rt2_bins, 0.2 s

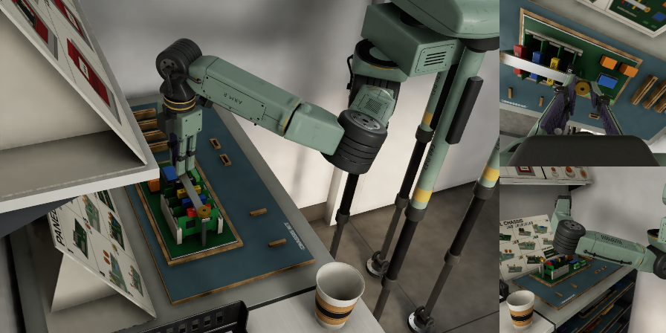R 718 10 136, 0 0 -100, 34 -94 0, 23. Base. Camera 1024 915 932, -36 -68 -64, -91 41 8

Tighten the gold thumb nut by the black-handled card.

0 128 128 128 128 128 38 255 128 128 128
